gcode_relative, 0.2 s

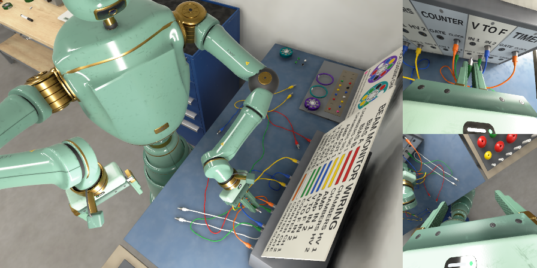R 419 -224 405, 0 0 -100, 0 -100 0, 110. L 552 105 129, 63 23 -74, 33 -94 -1, 11. Base. Camera 749 -115 993, -52 23 -82, 55 83 -11

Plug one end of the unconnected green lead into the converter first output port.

T2 G91 G1 X8.9 Y2.0 Z-31.1 A0.0 B-0.2 C1.1 S0.0
